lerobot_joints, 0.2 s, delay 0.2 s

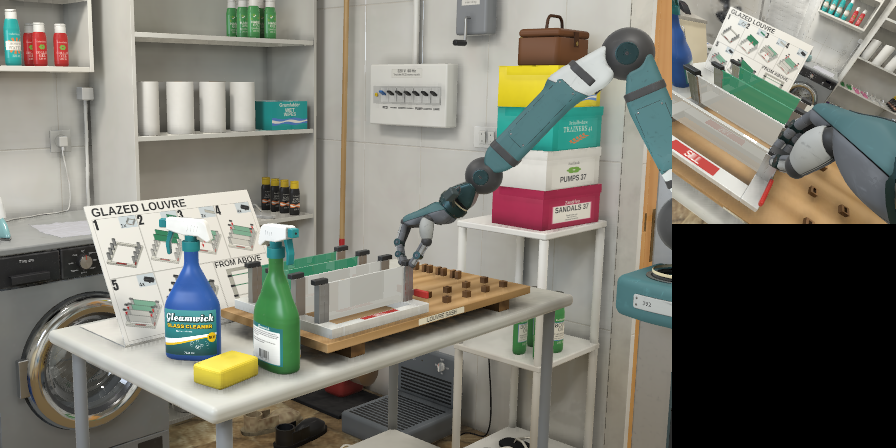R joints 64 16 123 -3 29, 322 -470 151, 34 -4 -94, 5 -100 6, 8, tips 16 35 124, 22 58 125, 5 57 124. Torso joints 607. Base. Camera 1628 661 520, -69 -71 -17, -72 69 1
{"j1.pos": 64.0, "j2.pos": 16.0, "j3.pos": 122.7, "j4.pos": -3.0, "j5.pos": 29.0, "grip.pos": 8, "thumb_x.pos": 15.5, "thumb_y.pos": 34.8, "thumb_z.pos": 123.8, "index_x.pos": 21.7, "index_y.pos": 58.0, "index_z.pos": 124.5, "middle_x.pos": 4.7, "middle_y.pos": 57.4, "middle_z.pos": 124.5, "t1.pos": 606.5, "forward.pos": 0.0, "left.pos": 0.0, "turn_left.pos": 0.0}

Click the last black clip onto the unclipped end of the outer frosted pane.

{"j1.pos": 64.0, "j2.pos": 16.5, "j3.pos": 122.6, "j4.pos": -2.8, "j5.pos": 29.0, "grip.pos": 0, "thumb_x.pos": 17.0, "thumb_y.pos": 58.3, "thumb_z.pos": 114.8, "index_x.pos": 20.4, "index_y.pos": 43.8, "index_z.pos": 118.8, "middle_x.pos": 4.8, "middle_y.pos": 48.7, "middle_z.pos": 120.7, "t1.pos": 605.5, "forward.pos": 0.1, "left.pos": 0.0, "turn_left.pos": 0.0}
